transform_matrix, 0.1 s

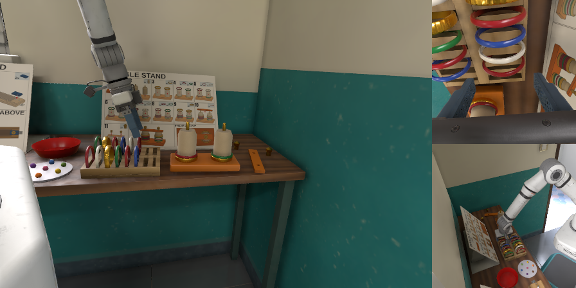R 450 388 100, 27 -15 -95, 48 88 0, 77. Base. Camera 164 -290 302, 64 70 -32, 75 -66 7
matrix: -0.834 0.480 0.271 0.450 0.455 0.877 -0.153 0.388 -0.311 -0.004 -0.950 0.100; gripper: 0.077
base: 0.000 0.000 0.000

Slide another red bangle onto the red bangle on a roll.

matrix: -0.834 0.480 0.271 0.450 0.455 0.877 -0.153 0.388 -0.311 -0.004 -0.950 0.079
